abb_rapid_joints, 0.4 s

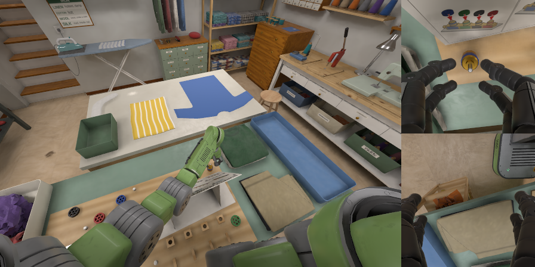R joints 85 -50 86 73 126 141 -50, 106 -497 187, 0 0 -100, 0 100 0, 126, tips 18 -74 147, 18 74 147, -18 74 147, -18 -74 147. L joints -35 39 -2 57 142 115 91, 527 -114 87, 0 0 -100, -8 100 0, 33, tips 18 24 146, 18 -25 146, -18 -25 147, -18 25 146. Torso joints 830. Base. Camera 110 -10 853, 64 -6 -76, -10 -99 0
T_ROB_R: MoveAbsJ [85.3,-50.0,86.0,73.2,125.7,140.5,-49.6], vmax, fine, tool0;
T_ROB_R: g_MoveTo 126.1;
T_ROB_R: Set_thumb [18.4,-73.9,146.7];
T_ROB_R: Set_index [18.4,73.7,146.7];
T_ROB_R: Set_middle [-18.4,73.7,146.7];
T_ROB_R: Set_ring [-18.4,-73.7,146.7];
T_ROB_L: MoveAbsJ [-34.8,38.9,-1.9,57.4,141.5,115.4,90.9], vmax, fine, tool0;
T_ROB_L: g_MoveTo 33.3;
T_ROB_L: Set_thumb [18.4,24.4,146.5];
T_ROB_L: Set_index [18.4,-24.9,146.3];
T_ROB_L: Set_middle [-18.4,-24.5,146.5];
T_ROB_L: Set_ring [-18.4,24.6,146.4];
Set_torso [829.7];
Set_base [0.0,0.0,0.0];

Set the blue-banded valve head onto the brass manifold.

T_ROB_R: MoveAbsJ [85.3,-49.9,85.6,73.3,125.9,140.2,-49.4], vmax, fine, tool0;
T_ROB_R: Set_index [18.4,73.6,146.7];
T_ROB_R: Set_middle [-18.4,73.6,146.7];
T_ROB_R: Set_ring [-18.4,-73.6,146.7];
T_ROB_L: MoveAbsJ [-34.6,40.7,-5.4,51.9,146.8,105.0,95.9], vmax, fine, tool0;
T_ROB_L: g_MoveTo 33.8;
T_ROB_L: Set_thumb [18.0,24.8,147.0];
T_ROB_L: Set_index [18.4,-25.8,146.2];
T_ROB_L: Set_middle [-18.4,-25.0,146.4];
T_ROB_L: Set_ring [-18.4,25.2,145.9];
Set_base [0.1,0.0,0.0];
